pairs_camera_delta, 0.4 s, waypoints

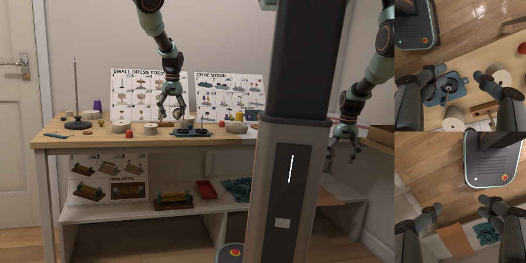R 562 109 1153, -6 96 27, -99 -9 10, 59, tips 0 -39 145, 12 38 146, -12 38 146. L -112 -71 1268, -5 96 27, -97 -11 20, 44, tips 0 31 145, 12 -30 146, -12 -30 146. Base. Camera 1151, 6 -96 -27

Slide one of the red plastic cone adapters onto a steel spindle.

R: position x=+0 y=+0 z=+0 rotation rx=+0.0 ry=+0.0 rz=+0.0 grip=+1 thumb thumb_x=+0 thumb_y=+0 thumb_z=+0 index index_x=+0 index_y=+0 index_z=+0 middle middle_x=+0 middle_y=+0 middle_z=+0 | L: position x=-166 y=+13 z=+13 rotation rx=+0.4 ry=-8.9 rz=-2.5 grip=+1 thumb thumb_x=+0 thumb_y=+0 thumb_z=+0 index index_x=+0 index_y=+0 index_z=+0 middle middle_x=+0 middle_y=+0 middle_z=+0 | base forward=+0 left=+0 turn_left=+0.0
